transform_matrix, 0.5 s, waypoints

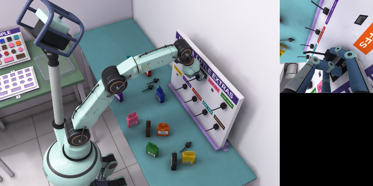R 637 -49 1167, 40 -5 -91, 91 -6 41, 30, tips 0 28 102, 17 9 146, -19 9 147. Base. Camera -35 -839 2231, 26 59 -76, 91 -42 -2
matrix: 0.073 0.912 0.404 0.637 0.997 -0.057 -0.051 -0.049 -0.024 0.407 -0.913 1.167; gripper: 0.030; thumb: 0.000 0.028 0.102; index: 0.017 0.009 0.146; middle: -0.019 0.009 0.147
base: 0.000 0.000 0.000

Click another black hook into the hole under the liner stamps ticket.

matrix: 0.071 0.788 0.612 0.640 0.997 -0.044 -0.059 -0.049 -0.020 0.614 -0.789 1.167; gripper: 0.015; thumb: 0.000 0.028 0.103; index: 0.004 0.007 0.141; middle: -0.004 0.008 0.142
